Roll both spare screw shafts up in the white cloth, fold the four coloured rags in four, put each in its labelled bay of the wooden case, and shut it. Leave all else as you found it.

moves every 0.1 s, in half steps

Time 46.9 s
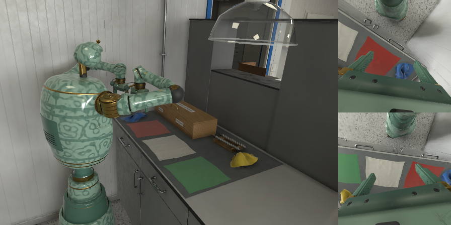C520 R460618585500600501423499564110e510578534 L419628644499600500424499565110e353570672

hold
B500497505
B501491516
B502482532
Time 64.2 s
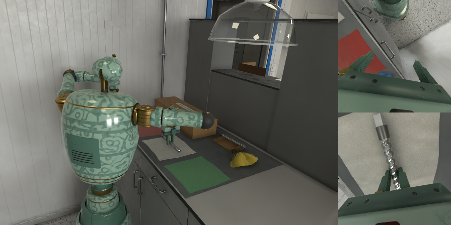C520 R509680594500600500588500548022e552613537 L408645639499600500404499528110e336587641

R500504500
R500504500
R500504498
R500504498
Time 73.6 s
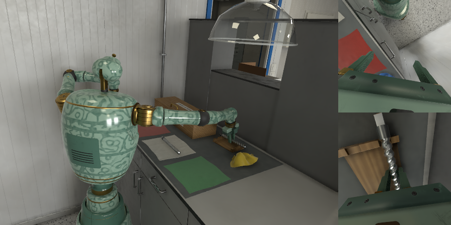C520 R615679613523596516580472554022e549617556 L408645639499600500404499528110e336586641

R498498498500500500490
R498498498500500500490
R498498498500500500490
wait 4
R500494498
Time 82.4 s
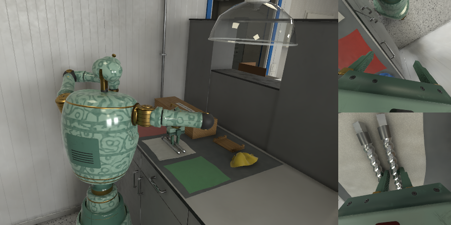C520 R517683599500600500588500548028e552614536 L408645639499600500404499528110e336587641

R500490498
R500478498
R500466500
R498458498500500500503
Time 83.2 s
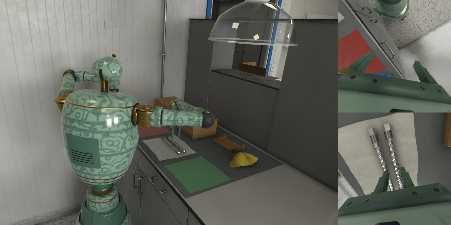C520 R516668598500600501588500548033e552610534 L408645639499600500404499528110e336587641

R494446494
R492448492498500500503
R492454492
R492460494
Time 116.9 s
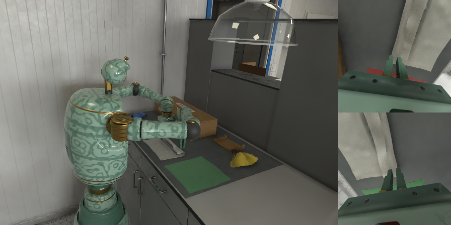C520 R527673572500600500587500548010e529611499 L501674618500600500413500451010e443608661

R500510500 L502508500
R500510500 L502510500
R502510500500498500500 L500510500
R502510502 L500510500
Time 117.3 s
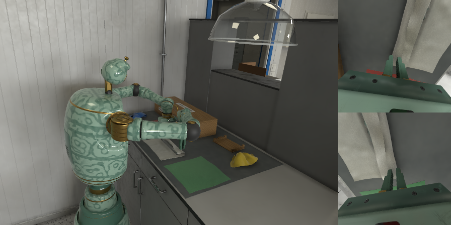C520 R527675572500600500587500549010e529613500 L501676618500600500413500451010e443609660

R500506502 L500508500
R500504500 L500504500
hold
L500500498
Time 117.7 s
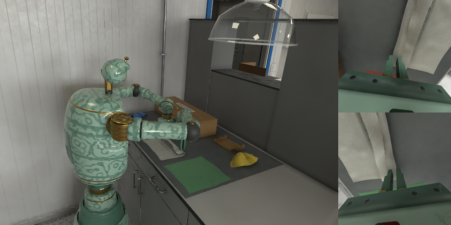C520 R527676572500600500587500549010e529613500 L501677619500600500413500451010e443610660

hold
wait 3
R498500500 L500500500
R498502500 L500502500
L498502500
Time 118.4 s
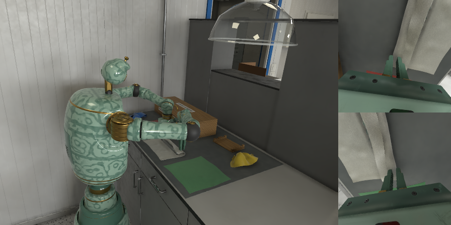C520 R527677572500600500587500549010e529613500 L501678618500600500413500451010e443610660

R500502500 L498502500
R500502500
L500502500
R498502498 L498502498
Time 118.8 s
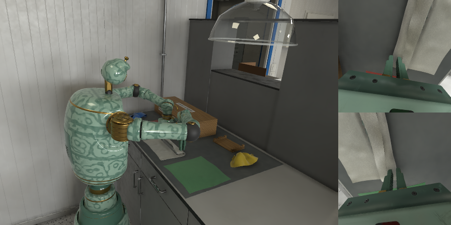C520 R527677572500600500587500549010e529614500 L501678619500600500413500451010e443610660

R494502496 L494502496
R490504494 L490502494
R488504492 L488502494
R486502492498500500500 L486502494
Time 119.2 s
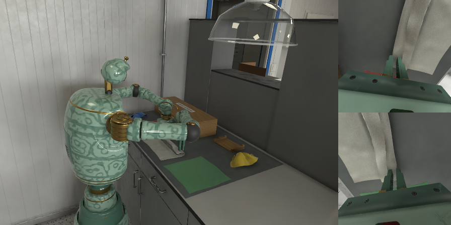C520 R525677571500600500587500549010e529614499 L499678617500600500413500451010e443610661

R486502492 L486502494
R488502492 L486500492
R486502492 L486502492
R486502490 L486502492
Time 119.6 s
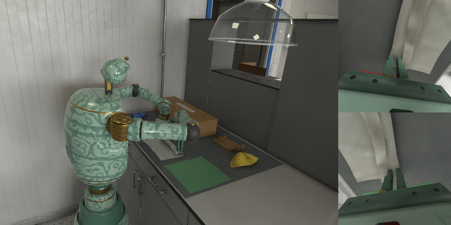C520 R523677570500600500587500549010e529614498 L497678616500600500413500451010e442610661

R486502490 L486502492
R486502492 L488502492
R488502492 L488502492
R486502492 L488500494
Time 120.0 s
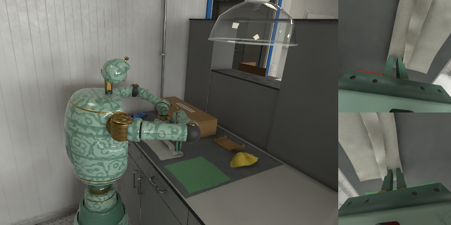C520 R520677568500600500587500549010e529614497 L495678615500600500413500451010e441611662

R486502492 L486500494
R488500492 L486502492
R488500492 L488502492
R486502492 L488500492
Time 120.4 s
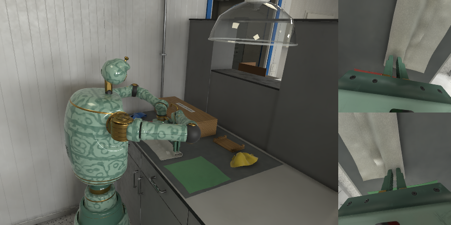C520 R518677567500600500587500549010e529614496 L492678613500600500413500451010e440611663

R486502492 L486502492
R486502492 L486502492
R488502492 L486502492
R488502492 L488502494
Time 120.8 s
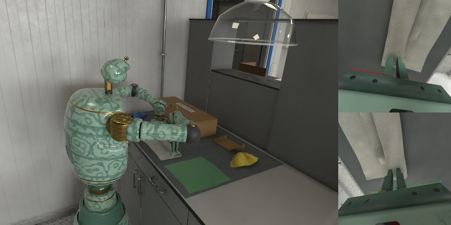C520 R515677566500600500587500549010e529614495 L490678612500600500413500451010e440611663

R488502492 L488500494
R488500492 L488500492
R486500492 L488500492
R486502492 L488500492
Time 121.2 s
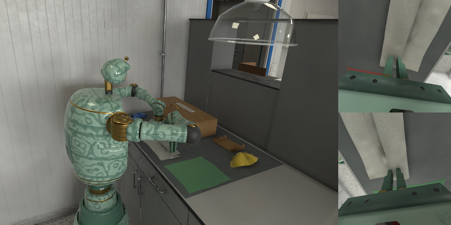C520 R513677564500600500587500549010e529614494 L487678611500600500413500451010e439611663

R488502494 L488502494
R488502492 L488502494
R488500492 L486500492
R488502492 L488502492
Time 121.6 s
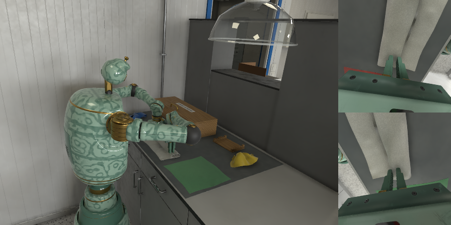C520 R511677563500600500587500549010e529614493 L485678609500600500413500451010e438611664

R492502496 L492502496
hold
hold
hold
R498494500500500500500 L500494500
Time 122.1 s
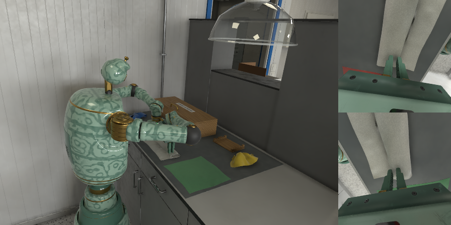C520 R510677562500600500587500549010e529614493 L484678609500600500413500451010e438611664

R500488500 L500488500500500502500
R502484502 L504484500
R506488504 L506486502
R516492510 L514492508
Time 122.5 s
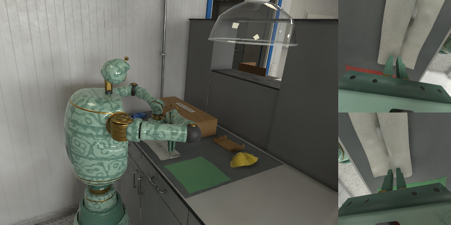C520 R511675563500600500587500549010e529613493 L485675609500600500413500451010e439609664

R524496514 L524496514
R528498516 L530498518
R528500516 L528500516
R522502512 L520504512
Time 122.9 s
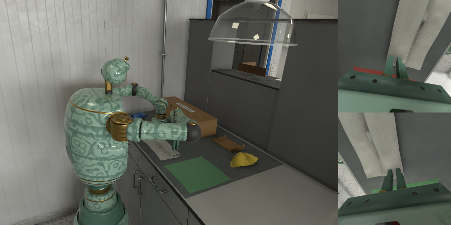C520 R517675566500600500587500549010e529612495 L491675613499600500413499451010e440609663

R514506508 L512508508
R506510504 L506508504
R502510502 L504508502
hold
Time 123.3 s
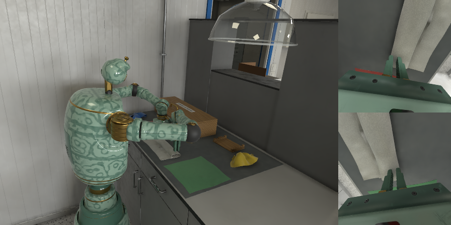C520 R518677567500600500587500549010e529613496 L493677614499600500413499451010e441610662

R500500500 L500502500
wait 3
R500500500
R500502500 L498500500
L498502500
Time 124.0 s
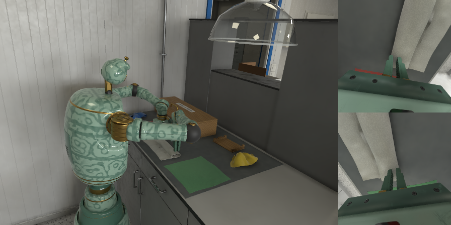C520 R519677567500600500587500549010e529613496 L493677614499600500413500451010e441610662

R498502498
R498502498 L500502498
R500502500 L500502498
R500502500
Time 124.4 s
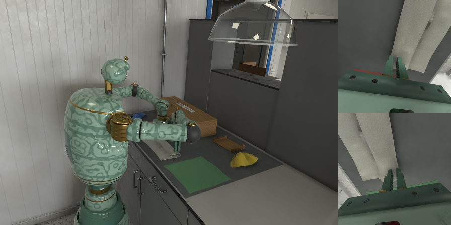C520 R519677567500600500587500549010e529614496 L493678614499600500413499451010e441610662

R498502500 L498502500
R494502496 L494502498
R490502494 L490502494
R488502492 L488502492
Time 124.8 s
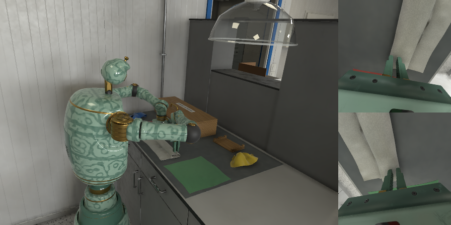C520 R518677567500600500587500549010e529614496 L492678613500600500413500451010e440610662

R486502492 L488500494
R486502492 L488500494
R486502492 L486502492
R486502492 L486502492
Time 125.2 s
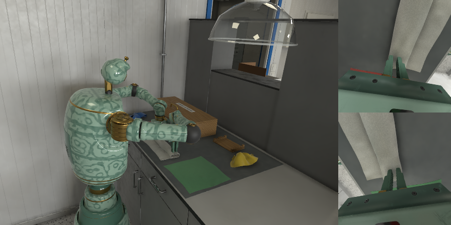C520 R515677565501600500587499549010e529614495 L489678612500600500413500451010e440610663

R486502492 L486502492
R486502492 L486502492
R486502492 L486502492
R486502492 L486502492
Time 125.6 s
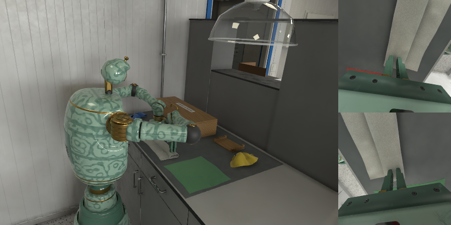C520 R512677564500600500587500549010e529614494 L487678610500600500413500451010e439610663

R486502490 L486502492
R486502490 L486502492
R486502492 L486502492
R486502492 L486502492
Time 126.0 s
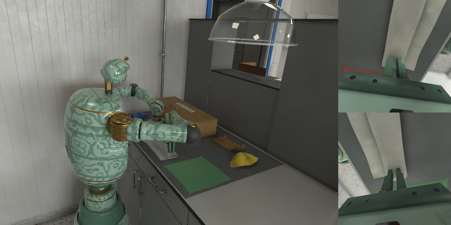C520 R510677563500600500587500549010e529614493 L484677609500600500413500451010e439610664

R486502492 L486502492
R486502492 L488502492
R488502492 L488500492
R488502492 L486500492
